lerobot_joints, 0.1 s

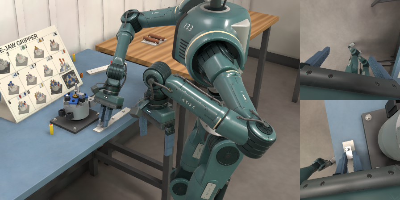R joints 75 29 -109 104 -125 48 33, 425 -20 20, 23 33 -91, 83 -56 0, 15. L joints -44 66 64 135 91 -115 61, 231 420 238, -1 -1 -100, 58 -82 0, 110. Torso joints 482. Base. Camera 273 1456 945, -2 -87 -48, -100 1 3
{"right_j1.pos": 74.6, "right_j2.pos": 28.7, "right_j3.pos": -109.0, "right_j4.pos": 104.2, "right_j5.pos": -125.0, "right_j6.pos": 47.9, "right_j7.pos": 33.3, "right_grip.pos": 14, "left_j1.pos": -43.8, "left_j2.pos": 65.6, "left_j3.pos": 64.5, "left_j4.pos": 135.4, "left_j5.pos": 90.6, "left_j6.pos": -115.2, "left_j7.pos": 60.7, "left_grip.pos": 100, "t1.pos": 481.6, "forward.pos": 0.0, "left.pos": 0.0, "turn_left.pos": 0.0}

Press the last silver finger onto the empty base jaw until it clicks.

{"right_j1.pos": 75.7, "right_j2.pos": 29.3, "right_j3.pos": -108.4, "right_j4.pos": 105.8, "right_j5.pos": -124.0, "right_j6.pos": 49.1, "right_j7.pos": 33.3, "right_grip.pos": 7, "left_j1.pos": -43.8, "left_j2.pos": 65.6, "left_j3.pos": 64.5, "left_j4.pos": 135.4, "left_j5.pos": 90.7, "left_j6.pos": -115.3, "left_j7.pos": 60.7, "left_grip.pos": 100, "t1.pos": 481.6, "forward.pos": 0.1, "left.pos": -0.1, "turn_left.pos": 0.0}
